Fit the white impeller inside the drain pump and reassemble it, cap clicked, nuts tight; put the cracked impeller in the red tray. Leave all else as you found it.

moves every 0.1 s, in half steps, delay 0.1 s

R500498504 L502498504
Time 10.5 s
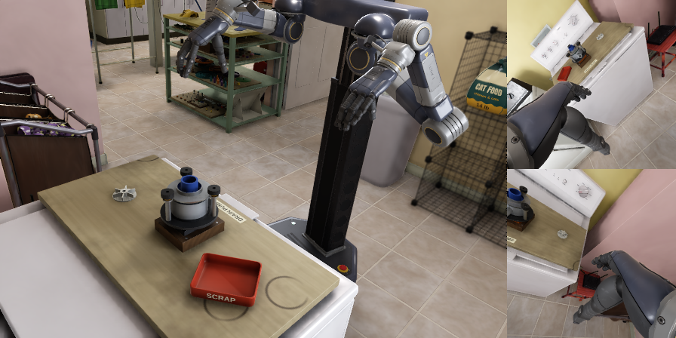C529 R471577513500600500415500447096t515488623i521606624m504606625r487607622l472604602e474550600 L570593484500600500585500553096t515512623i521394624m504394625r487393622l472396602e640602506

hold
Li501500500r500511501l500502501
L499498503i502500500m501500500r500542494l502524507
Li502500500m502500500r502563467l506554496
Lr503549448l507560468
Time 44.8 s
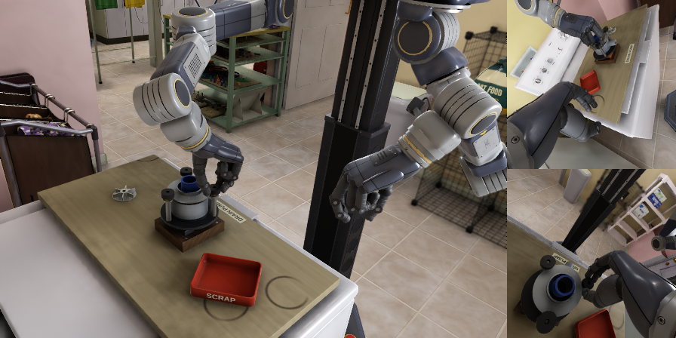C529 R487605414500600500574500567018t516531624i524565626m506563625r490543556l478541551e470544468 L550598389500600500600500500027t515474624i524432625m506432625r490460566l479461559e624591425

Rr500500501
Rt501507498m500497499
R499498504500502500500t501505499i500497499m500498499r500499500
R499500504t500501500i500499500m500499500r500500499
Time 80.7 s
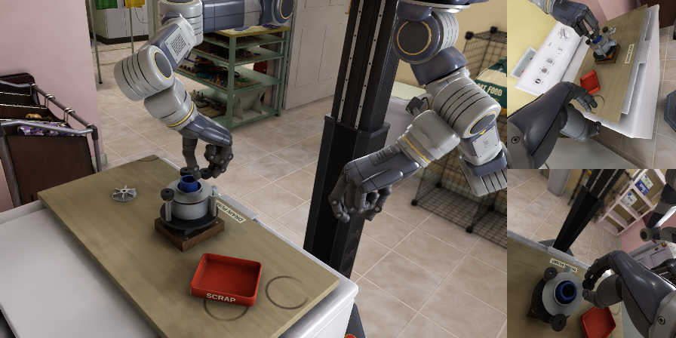C529 R480597416500600501587500548017t514530624i524562625m506562625r490542556l478542551e461539474 L550598389500600500600500500027t515474624i524432625m506432625r490460566l479461559e624591425

R456494513500536500500
R455500512500536500500
R455502512500534500500
R456506513499534501500
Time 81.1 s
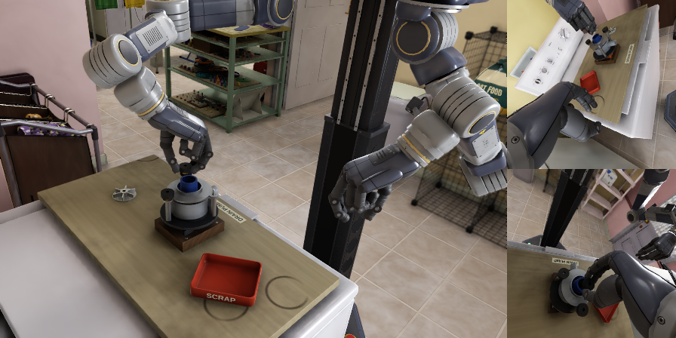C529 R470596418500600501597500523017t514530624i524562625m506562625r490542556l478542551e453540482 L550598389500600500600500500027t515474624i524432625m506432625r490460566l479461559e624591425

R456510513499536501500e472502540
R456514513499536499500
R458516511499534499500
R459520510500534500500
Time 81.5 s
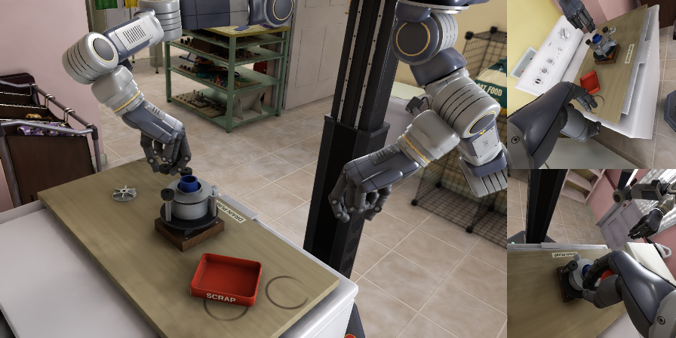C529 R461599420500600500600500499017t514530624i524562625m506562625r490542556l478542551e449541489 L550598389500600500600500500027t515474624i524432625m506432625r490460566l479461559e624591425

R462522510500534500500
R465524510499536501500
R466528511499536501500
R468532510500534500500e490514530
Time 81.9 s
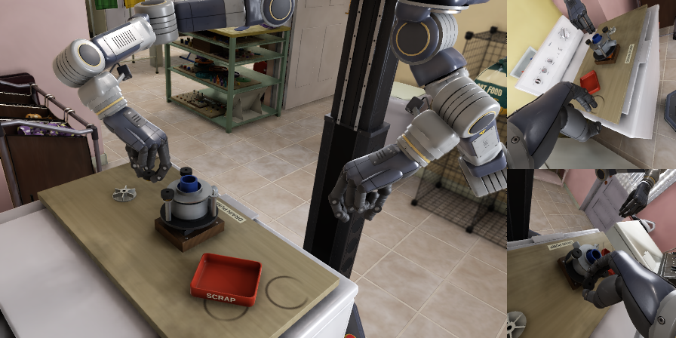C529 R451605421500600500595500469017t514530624i524562625m506562625r490542556l478542551e444546499 L550598389500600500600500500027t515474624i524432625m506432625r490460566l479461559e624591425

R472534509500534500500e492514525
R476536507500534500500e494520531
R479540507499536501500e493522533
R480542506499536501500
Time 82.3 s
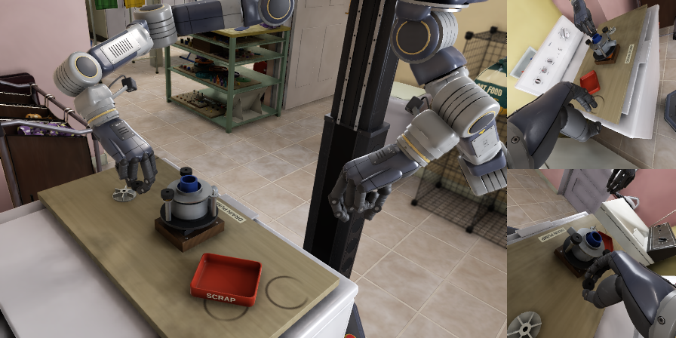C529 R445614423500600500583500445017t514530624i524562625m506562625r490542556l478542551e442550507 L550598389500600500600500500027t515474624i524432625m506432625r490460566l479461559e624591425

R483542506499534499500
R489542506500534500500
R493544504499534501500
R496542504499534501500
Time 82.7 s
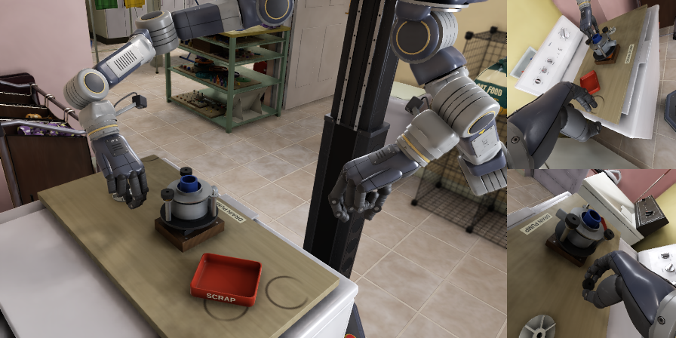C529 R442624423500600500566500425017t514530624i524562625m506562625r490542556l478542551e442556513 L550598389500600500600500500027t515474624i524432625m506432625r490460566l479461559e624591425

R497540503500532500500e501514518
R500534503500520500500e501510507
R500524503
R501512501
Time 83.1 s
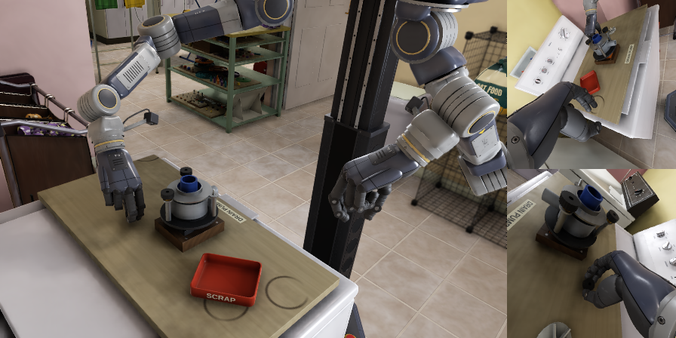C529 R442632423500600500553500415017t514530624i524562625m506562625r490542556l478542551e442559516 L550598389500600500600500500027t515474624i524432625m506432625r490460566l479461559e624591425

hold
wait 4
R501498501
Rt501510497i498493498m501496499r500501500
hold
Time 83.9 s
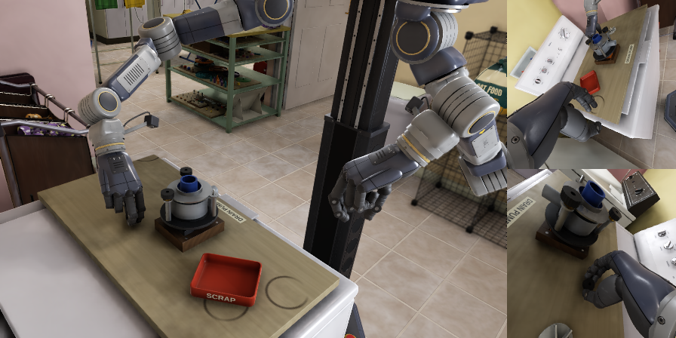C529 R442632423500600500553500415017t514529624i524562625m506562625r490542556l478542551e442559516 L550598389500600500600500500027t515474624i524432625m506432625r490460566l479461559e624591425

hold
Rt501505499i500497499m500498499 L483498511500512500500
Rt500500501i501500500m499500500 L463496523500524500500
R500500500t500499500i500502500m499502500r500499500 L452494528500530500500
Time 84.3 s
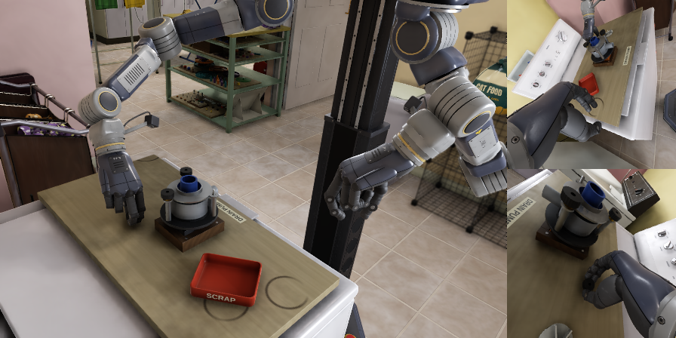C529 R442632423500600500553500415019t514528625i524562626m507562625r490543556l478542551e442559516 L546598391500600500600500491027t515474624i524432625m506432625r490460566l479461559e623590421

R500496500t500498500i500503500m500503500 L444494531499534501500e479478448
R500482503t500497500i500504500m500504500 L442494533499536501500
R500464508t500493500i500508500m500508500r500499502l500499501 L444494534500536500500
R493448524l501498505 L444494534501536501500
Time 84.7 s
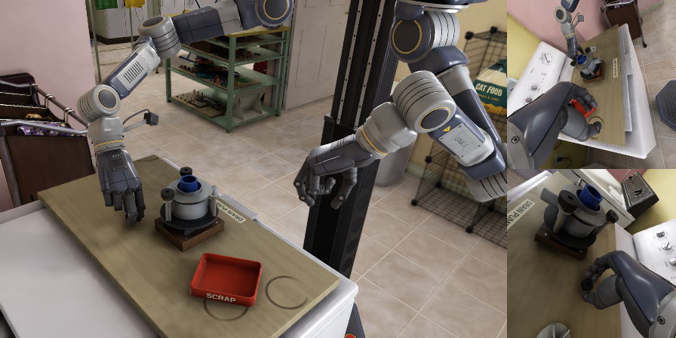C529 R442628423500600500553500415028t514524625i524568626m506568626r490542557l478541551e442557517 L533597398501600500594499465027t515474624i524432625m506432625r490460566l479461559e617586410

R486438542t501497500r500499506l500499504e485466544 L442494533500536503500
R479432558r500499504l500499503e485458558 L442494533499536501500
R476428569l500499504 L444496534500536500500
R475428574r500500502l501499504 L444496534500536500500
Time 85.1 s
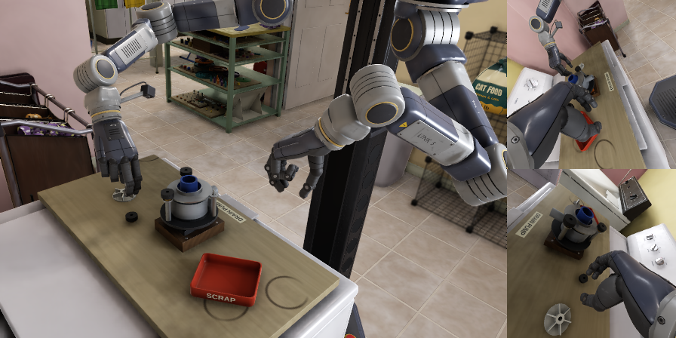C529 R437614435500600500553500415036t515521625i524572626m506572626r490540562l478539556e438549530 L520596405500600500580500440027t515474624i524432625m506432625r490460566l479461559e605581399

R473430572 L442496533500536500500
R473430572r500500502e502464561 L442496533500536500500
R473430575r500500502l500500501e504458561 L444498531500536503500
R473432575r500500502 L445498533500536503500
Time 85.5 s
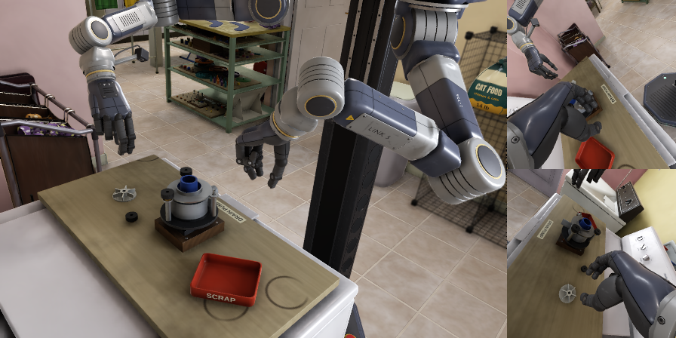C529 R431598451500600500553500415036t515521625i524572626m506572626r490540564l479539559e439541545 L507595412500600500560500420027t515474624i524432625m506432625r490460566l479461559e589576392

R475432574r500500502 L445498533500534500500e424470483
R473432575 L444498531500534500500e421466489
R473434575 L444500531500536503500e419470496
R476436572 L444500531500536503500
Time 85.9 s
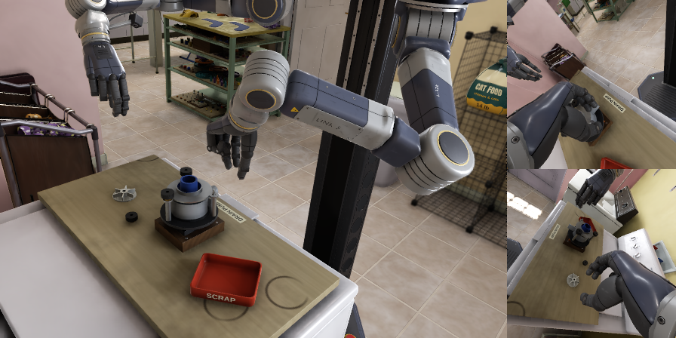C529 R425585466500600500553500415036t515521625i524572626m506572626r490540566l479539559e441536554 L495595418500600500539500408027t515474624i524432625m506432625r490460566l479461559e576571390

R478440565 L445502530500536500500
R485456550 L446502531500536500500
R490472533e507484513 L446504531500536503500
R496484516 L445508530499536501500
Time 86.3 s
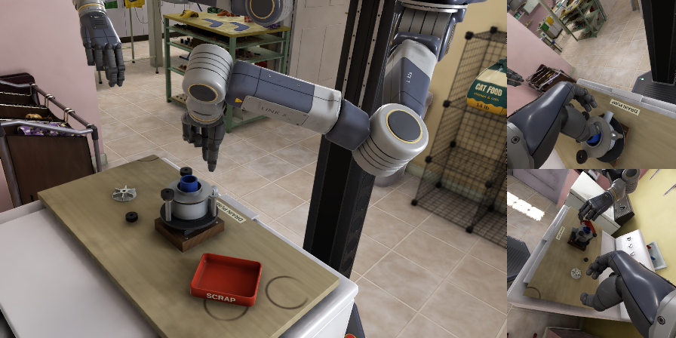C529 R420573479500600500553500415036t515521625i524572626m506572626r490540566l479539559e445530563 L481596426500600500508500400027t515474624i524432625m506432625r490460566l479461559e553563393

L448512527500534500500
L460518523500530500500
L476520516500522503500
L490514507500512503500
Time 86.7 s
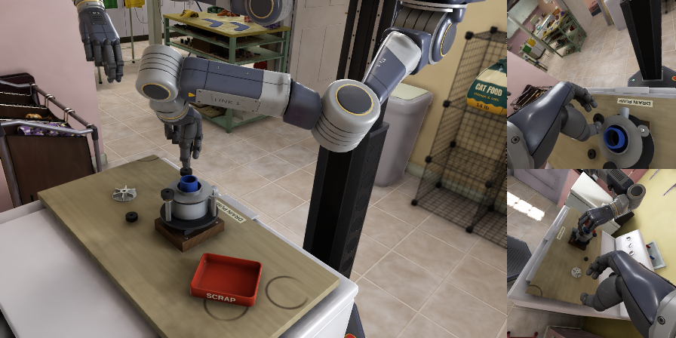C529 R420573480500600500553500415036t515521625i524572626m506572626r490540566l479539559e445530563 L471600431500600500486500401027t515474624i524432625m506432625r490460566l479461559e539558401

hold
hold
hold
hold
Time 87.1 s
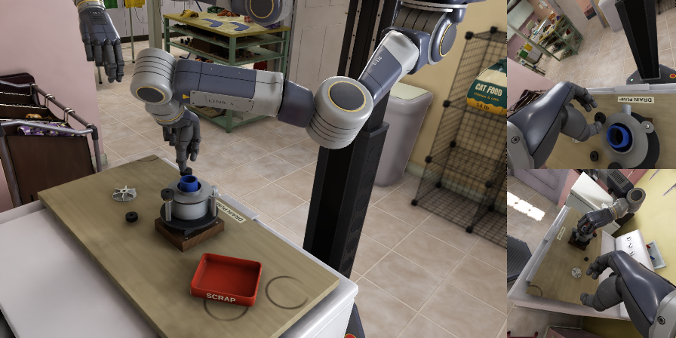C529 R420573479500600500553500415036t515521625i524572626m506572626r490540566l479539559e445530563 L470600431499600500484500401027t515474624i524432625m506432625r490460566l479461559e538558402

hold
hold
R504498499 L507500499
hold
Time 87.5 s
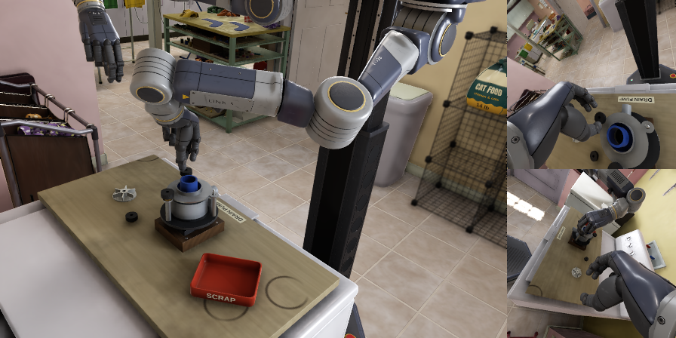C529 R420573480500600500553500415036t515521625i524572626m506572626r490540566l479539559e445530563 L470601431499600500484500401027t515474624i524432625m506432625r490460566l479461559e538558402

hold
R506498500
L503498500
Rt500499500i500502500
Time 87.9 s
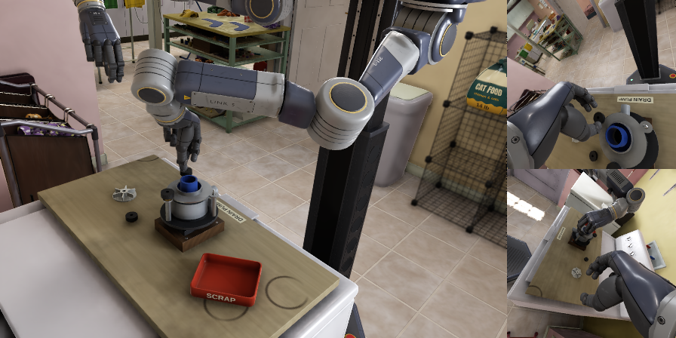C529 R420573479500600500553500415036t515521625i524572626m506572626r490540566l479539559e445530563 L471601431499600500484500401027t515474624i524432625m506432625r490460566l479461559e538558402

Rt500492501i499510502m499491495
Rt500480501i496522501m499476477
Rt500472499i495527499m500475462
Rt500476497i494522496m499486463
Rt500486497i496512497m501495477
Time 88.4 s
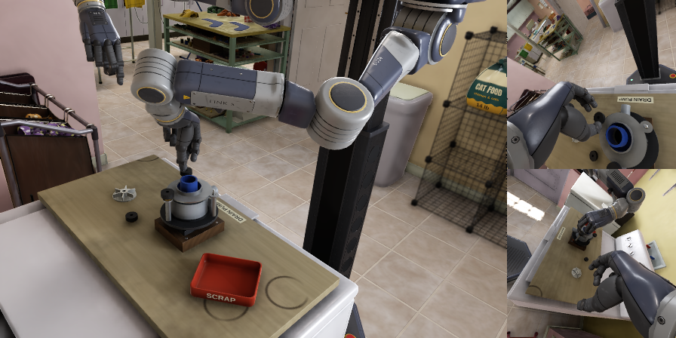C529 R420573479500600500553500415060t515497625i520599626m505546593r490540566l479539559e445530563 L471601431499600500484500401027t515474624i524432625m506432625r490460566l479461559e538558402

Ri496504498m501497491
Rm500499494
Ri499500500
Rm500501497
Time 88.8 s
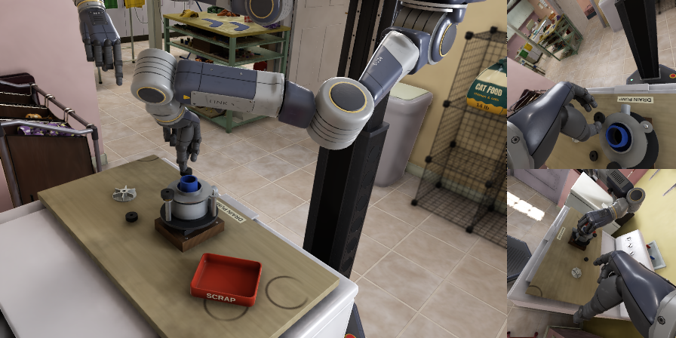C529 R420573479500600500553500415071t515488623i515605623m506543576r490540566l479539559e445530563 L471601431499600500484500401027t515474624i524432625m506432625r490460566l479461559e538558402

hold
Rt500502501i500497501
Rt500510502i499490502 L503508500
Rt500512501i499489501 L500516500
